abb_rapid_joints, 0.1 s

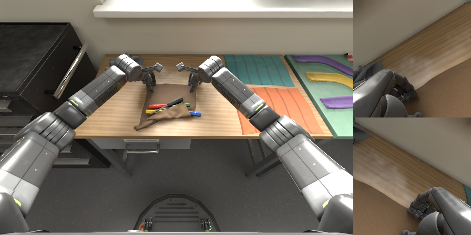R joints 57 15 -52 70 29 -64 47, 643 -70 797, 1 18 -98, 100 -3 0, 30, tips 15 25 125, 21 70 125, 4 69 125, -12 70 122, -27 72 109. L joints 60 23 -57 71 39 -60 42, 644 116 797, -1 -17 -98, -100 4 0, 29, tips 15 -25 124, 21 -68 125, 4 -69 126, -12 -69 121, -28 -71 109. Torso joints 260. Base. Head 0 52. Camera 100 1 1338, 56 0 -83, 0 -100 0
T_ROB_R: MoveAbsJ [56.8,15.3,-51.7,69.9,28.8,-64.4,47.0], vmax, fine, tool0;
T_ROB_R: g_MoveTo 29.8;
T_ROB_R: Set_thumb [14.7,24.5,124.8];
T_ROB_R: Set_index [21.1,69.5,125.3];
T_ROB_R: Set_middle [3.8,69.0,125.2];
T_ROB_R: Set_ring [-12.2,70.5,122.0];
T_ROB_R: Set_little [-27.2,71.5,109.0];
T_ROB_L: MoveAbsJ [59.6,23.3,-56.9,71.0,39.3,-59.6,41.6], vmax, fine, tool0;
T_ROB_L: g_MoveTo 28.6;
T_ROB_L: Set_thumb [15.0,-25.0,123.9];
T_ROB_L: Set_index [20.9,-68.2,125.3];
T_ROB_L: Set_middle [4.2,-69.0,125.5];
T_ROB_L: Set_ring [-12.5,-69.4,121.4];
T_ROB_L: Set_little [-27.6,-70.6,109.1];
Set_torso [260.5];
Set_base [0.0,0.0,0.0];
Set_head [0.0,51.9];

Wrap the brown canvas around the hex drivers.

T_ROB_R: MoveAbsJ [56.7,15.3,-51.6,69.3,29.0,-64.3,46.8], vmax, fine, tool0;
T_ROB_R: g_MoveTo 32.9;
T_ROB_R: Set_thumb [14.8,24.6,124.8];
T_ROB_R: Set_index [21.0,68.9,124.9];
T_ROB_R: Set_middle [3.1,75.4,127.4];
T_ROB_R: Set_ring [-12.7,70.5,121.5];
T_ROB_L: MoveAbsJ [59.6,23.2,-56.9,70.8,39.3,-59.5,41.6], vmax, fine, tool0;
T_ROB_L: g_MoveTo 29.5;
T_ROB_L: Set_thumb [14.9,-25.1,123.9];
T_ROB_L: Set_index [20.6,-68.9,125.4];
T_ROB_L: Set_middle [3.6,-71.2,126.6];
T_ROB_L: Set_ring [-12.4,-69.5,120.8];
T_ROB_L: Set_little [-27.5,-70.6,109.1];
Set_head [-0.1,51.9];
